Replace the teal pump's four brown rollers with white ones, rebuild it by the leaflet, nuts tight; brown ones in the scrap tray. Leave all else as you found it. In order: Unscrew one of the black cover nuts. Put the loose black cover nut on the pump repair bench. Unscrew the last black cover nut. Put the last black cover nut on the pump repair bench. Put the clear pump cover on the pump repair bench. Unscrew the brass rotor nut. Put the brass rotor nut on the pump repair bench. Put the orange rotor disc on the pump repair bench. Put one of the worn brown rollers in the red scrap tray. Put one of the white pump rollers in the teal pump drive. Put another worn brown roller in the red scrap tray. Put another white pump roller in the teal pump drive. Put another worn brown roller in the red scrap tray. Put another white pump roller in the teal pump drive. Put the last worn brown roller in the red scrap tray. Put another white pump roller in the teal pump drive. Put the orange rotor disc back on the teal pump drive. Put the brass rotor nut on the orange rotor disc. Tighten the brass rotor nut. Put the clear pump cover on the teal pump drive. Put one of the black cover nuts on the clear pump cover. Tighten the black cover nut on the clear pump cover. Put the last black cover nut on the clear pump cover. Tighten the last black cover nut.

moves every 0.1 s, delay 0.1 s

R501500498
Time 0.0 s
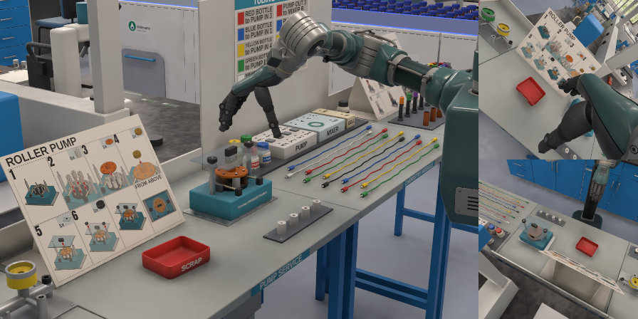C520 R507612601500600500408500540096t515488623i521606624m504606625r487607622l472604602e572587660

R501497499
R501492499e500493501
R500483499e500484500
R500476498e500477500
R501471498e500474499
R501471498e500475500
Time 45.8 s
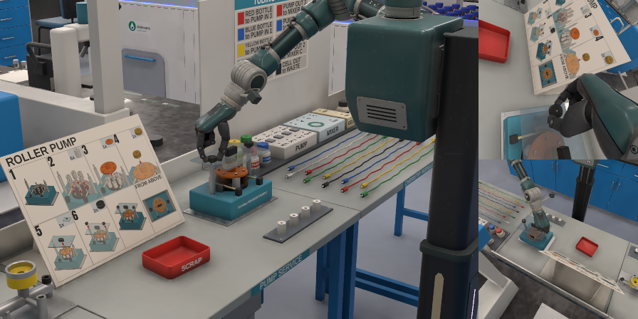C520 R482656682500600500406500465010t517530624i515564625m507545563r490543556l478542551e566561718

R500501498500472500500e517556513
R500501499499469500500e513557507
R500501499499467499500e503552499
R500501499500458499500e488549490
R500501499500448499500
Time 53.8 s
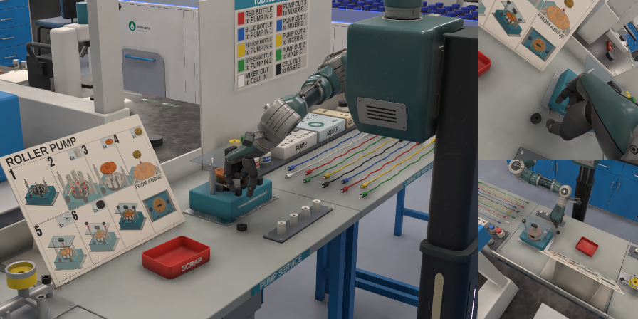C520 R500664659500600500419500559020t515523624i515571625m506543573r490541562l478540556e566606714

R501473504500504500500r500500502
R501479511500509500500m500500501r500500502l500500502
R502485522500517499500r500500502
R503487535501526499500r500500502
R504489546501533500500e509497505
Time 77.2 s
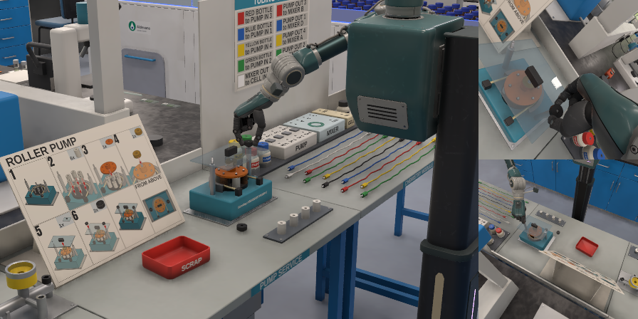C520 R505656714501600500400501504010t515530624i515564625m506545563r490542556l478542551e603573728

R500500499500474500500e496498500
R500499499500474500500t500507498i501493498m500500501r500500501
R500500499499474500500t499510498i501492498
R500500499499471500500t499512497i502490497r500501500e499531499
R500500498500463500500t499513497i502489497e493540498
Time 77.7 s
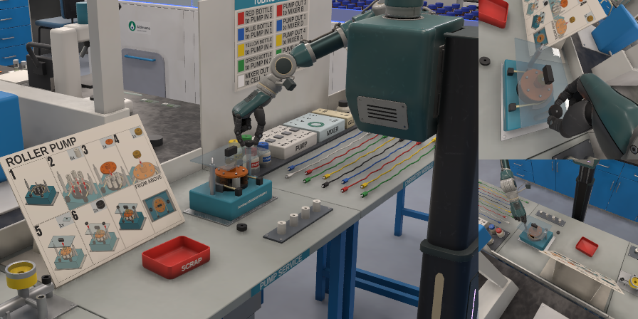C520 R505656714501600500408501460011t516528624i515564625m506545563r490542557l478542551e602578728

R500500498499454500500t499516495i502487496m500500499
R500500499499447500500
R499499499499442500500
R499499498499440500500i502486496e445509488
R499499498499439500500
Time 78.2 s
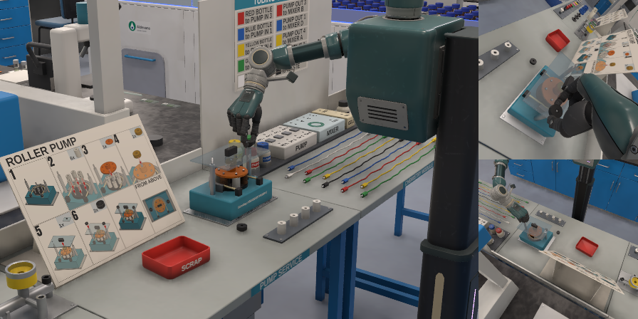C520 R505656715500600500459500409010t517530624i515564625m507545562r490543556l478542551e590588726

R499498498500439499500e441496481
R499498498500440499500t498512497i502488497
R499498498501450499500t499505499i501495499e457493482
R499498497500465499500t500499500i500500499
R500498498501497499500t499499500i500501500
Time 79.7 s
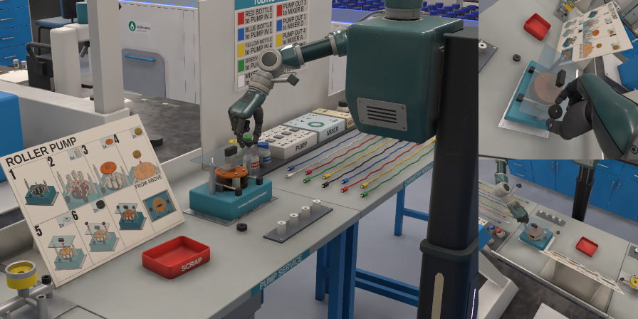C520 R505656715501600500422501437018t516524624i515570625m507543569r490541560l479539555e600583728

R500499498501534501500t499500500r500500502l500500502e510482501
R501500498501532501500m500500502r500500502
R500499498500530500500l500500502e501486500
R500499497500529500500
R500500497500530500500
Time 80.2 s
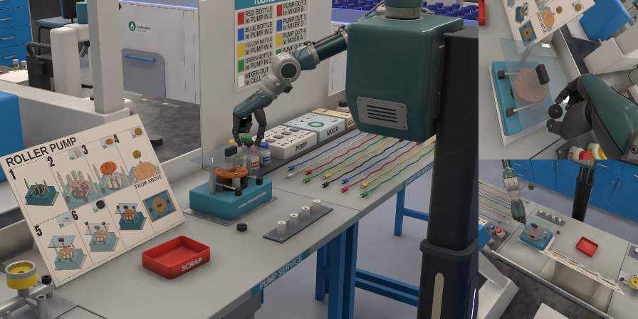C520 R505656715501600500400501495018t515523624i515570625m507543574r490540566l478539559e604575728

R500500498501535500500
R500499499501539500500
R499498499501544500500e481512499
R499499499501551500500
R499499499502557500500e458510496
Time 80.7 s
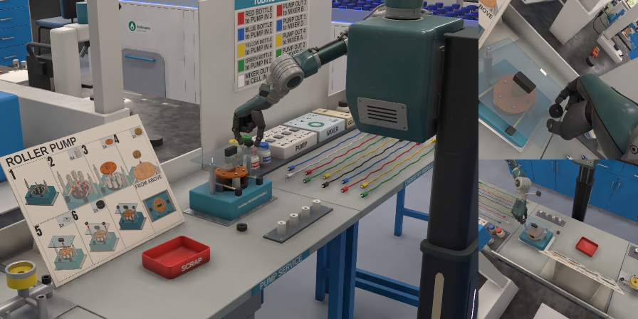C520 R505655714501600499418501557018t515523624i515570625m507543574r490540566l478539559e598580728

R500499499502560500500
R500499499502560500500e448510489
R501500498501560499500
R500499498501555499500t500505500i500496500
R501499498500546499500
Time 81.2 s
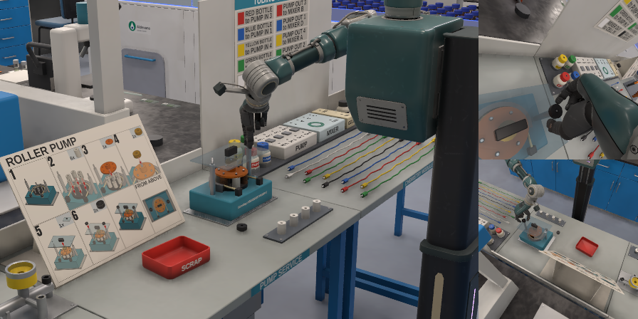C520 R505655714499600500505500600018t515523624i515570625m507543574r490540566l478539559e575587723

R501499498500532499500i500496500e477507490
R501500498500517499500t500504500i500495500
Rt500502499i500497499
Rt501507498i501492498m500500498r500500498l501500499
Rt501512497i502487496m500500497r500500497l501501497
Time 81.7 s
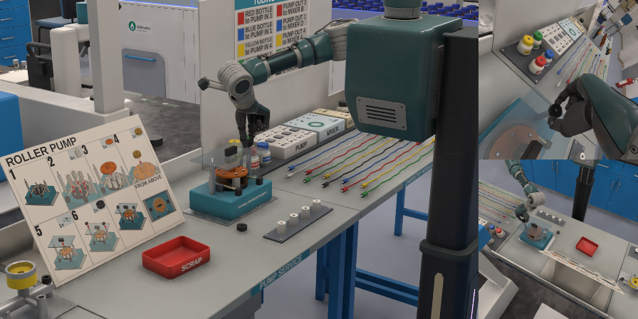C520 R505656714500600500542500591011t515529624i515567626m507543574r490540566l478539559e569589720

R501499498500497500500t501512497m500500497
R500499499500479500500t501513497i501486496m500500497r500500497l501500497
R500500499500457500500m500500497r500500497l500500498
R501500499500443500500i502485496m500500497l500500498e539485515
R501500498499440500500t501513496m500500497r500500497l500500498
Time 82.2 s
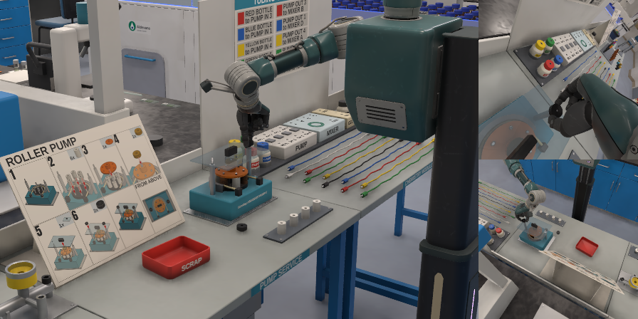C520 R505656714500600500516500599009t515530624i515565625m507543570r490540562l479540555e574587723

R500500498499440500500t501514496m500500497l500501498
R500500498499440500500m500500497r500501497l500501498e551488509
R500500498499440500500t500514496m500500497l500501498
R500501498499441500500m500500497
R500501498498450501500m500501498r499501499l500501499e524483502
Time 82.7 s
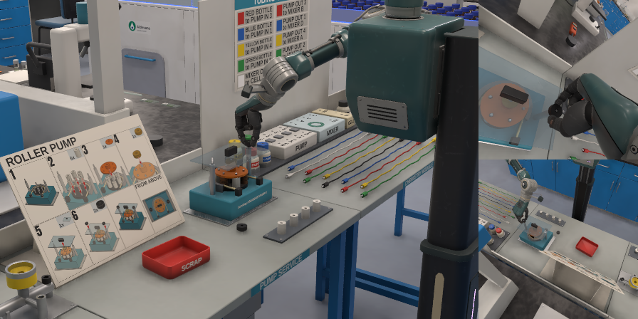C520 R505655714501600500423501564009t516530624i515565625m507543565r490541558l478541552e597580728

R500500498499461501500
R500500498499469500500
R500501498499471500500m500501499r500501499
R500501499499471500500
R500501499499472500500e498505500
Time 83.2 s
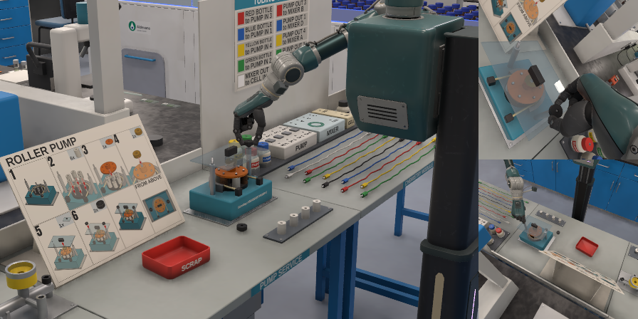C520 R505655714501600500400501495010t515530624i515564625m507545563r490542556l478542551e603572728

R500501498500472500500
R500501498499472500500
R500501498499467500500
R500500498499460500500
R500500498499454500500
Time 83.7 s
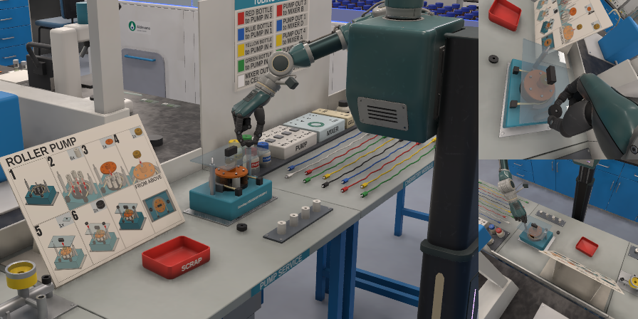C520 R505655715500600500412500452010t516529624i515564625m507545562r490542556l478542551e601578728

R500500498499448499500e460516495
R500500497499443499500
R500500497499440499500e444508487
R500500498499439499500t499516495
R500499498500439499500e442502480
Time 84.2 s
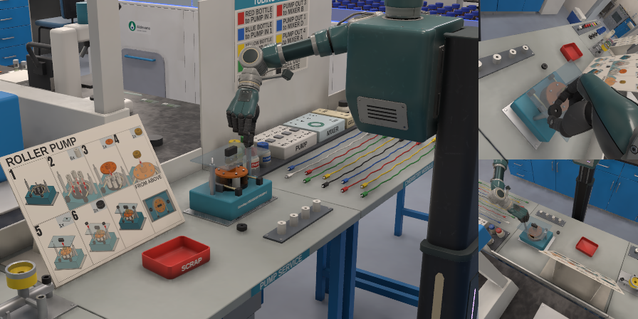C520 R505655715499600500493500400010t516529624i515564625m507545562r490542556l478542551e577585724

R500499498500443499500
R500498498500462498500
R500497498
hold
Rt498514496
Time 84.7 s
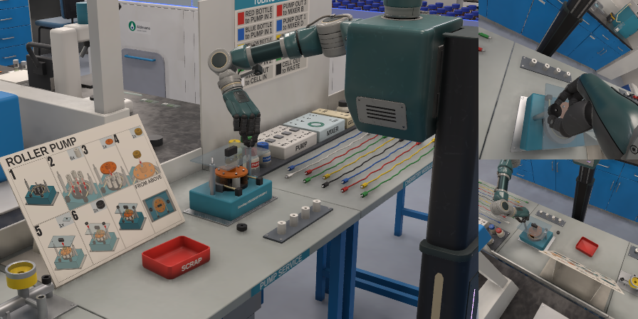C520 R505655715500600500554500416010t516530624i515565625m507545562r490542556l478542551e564585718

hold
hold
R500490497
R500483497
R502482497500502500500
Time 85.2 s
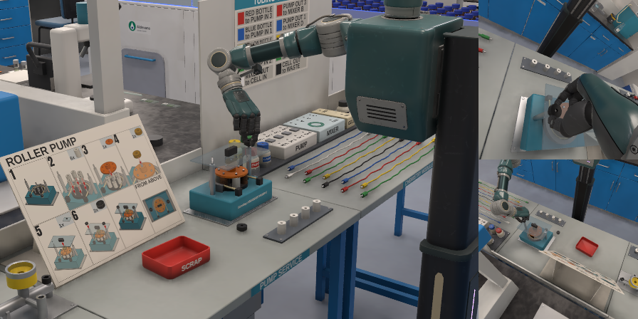C520 R505654715500600500554500416010t515530624i515565625m507545562r490542556l478542551e564585718

R506488498500506500500t500510497i501490497r500501499
R512494498501513500500t501506499i501494499e520495510
R518498498501520500500m500500501r500501500e531494513
R524501496500529500500i501494498r500500501
R527503495500535500500t501508498i501492498
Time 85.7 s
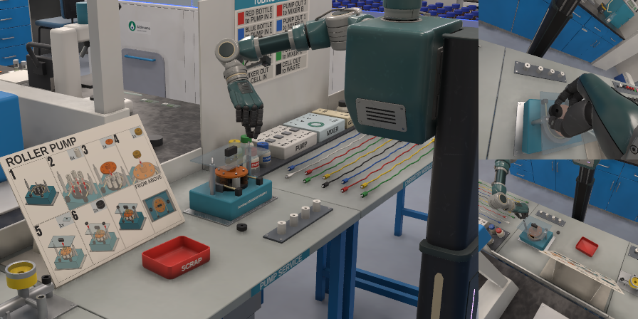C520 R509649714500600501540501408011t513529624i515566626m507545563r490543556l478542551e573582722

R530507495500538500500t501507498i501493498
R531509495500539500500t501509498i501491498e562501509
R532513495500540501500t502510497i502490497r500500499e565501504
R531517495500539501500t502512497i502488497e560500500
R528525495500536501500t502513496i502487496
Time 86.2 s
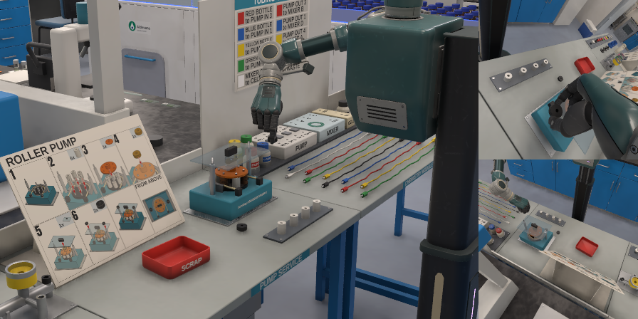C520 R523653713501600501477501403011t514530624i515565625m507545563r490543557l478542551e602582728

R524533495500531500500t501511497i501488497m500500499
R519543497500523500500t501513496i501487496
R514552498500516500500t502514496i502485496
R508555498500509500500
R503552498e488520499
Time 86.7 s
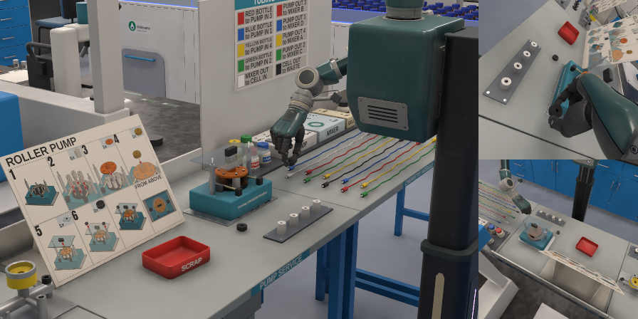C520 R534671712501600500434500425010t514530624i515565625m507545562r490543556l478542551e619586726

R501542498e487518499
R501532499e489514499
R501521499501500501500
R501513499t501509498i501490497
R500505498t500505499i500494498
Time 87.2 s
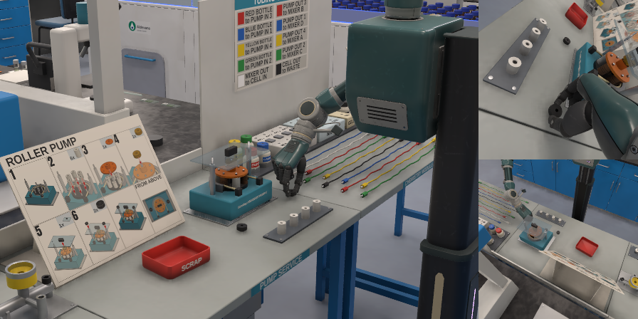C520 R535691712501600500432500427010t515530624i516565626m507545562r490543556l478542551e614594726

Rm500500501
Rt501507498r500500501
R500500499l501500501
hold
Rt500503499i500497499
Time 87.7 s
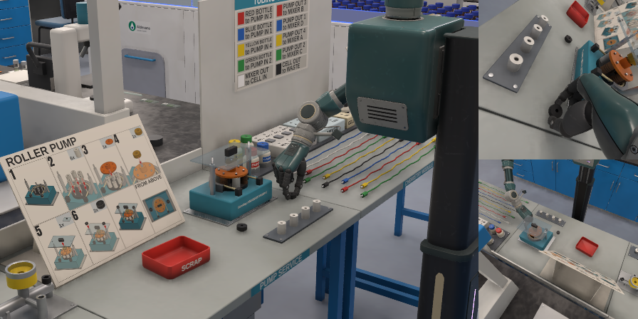C520 R535693712500600500432500427011t515529624i515565625m507545563r490543557l478542551e614595726

Rt499500500i500499500r500500499l500500499
Rt500499500i500501500
Rt500498500i500501500
Rt500498500i500502500
Rt500497500i500503500
Rt500496500i500505500
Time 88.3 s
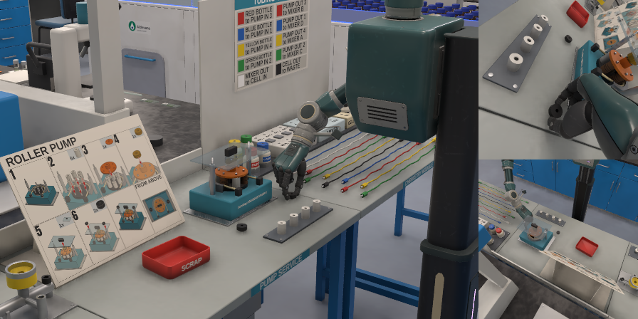C520 R535693712500600500432500427014t515527624i515567625m507545563r490543556l478542551e613595726

Ri500505500
hold
Ri500502500
R500495498
R500486498
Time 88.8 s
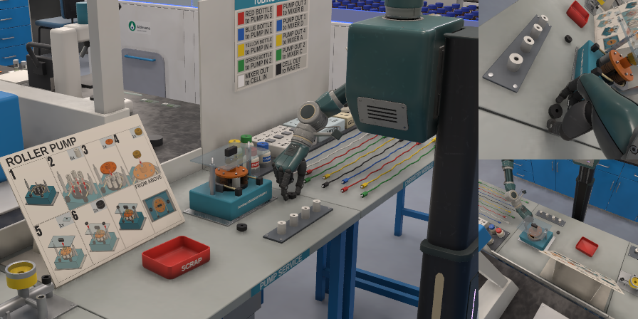C520 R535693712500600500432500427021t515523624i515573625m507545563r490543556l478542551e614595726

R500474499t500499500i500498500m500499503r500499502l500499502
R500462499m500499507r500499504l500498505
R499452499m499498507r500497505l500499504e515478501
R499445498m499500506r500499506l500499502e517476500
R495445497500504500500t500504500i500496500m499500505r500499506l501499505e516479499
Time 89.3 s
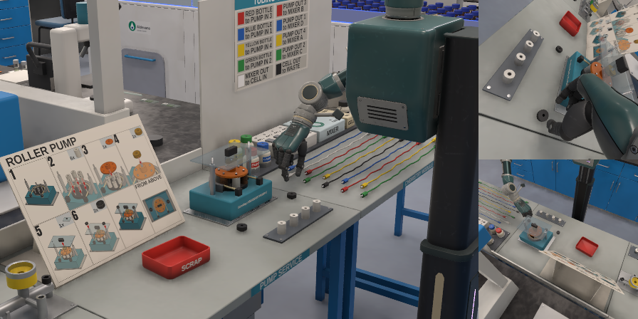C520 R535673712500600500432500427020t515522624i515571625m506543571r490540562l478540555e620586726

R490450495500510500500t501504500i501497500m500500503l501499504e511482499
R481458492500518499500t500501500i500499500m500500502l501500504e505485500
R473467490500526499500t500501500i500499500l500500501
R468477488500531500500t501506499i501493499m500500499r500500499l500500499
R468484488500532500500t500501500i500499500m500500501r499500500l500499500
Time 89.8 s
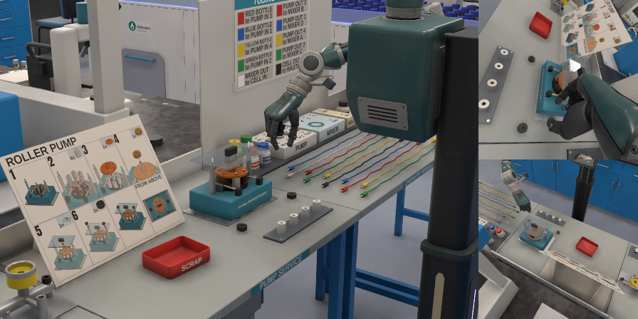C520 R527655709501600501414501449016t515525624i515569625m506543574r490540566l479539559e623579726

R470488488500531500500t500506499i500494499m500500499r500500499l500500499
R470490488500530500500t500498501i499502501m500500501r500500501l500500501
R469492488501531501500
R468493488501533501500t500497501
R465494487501536501500e462523501
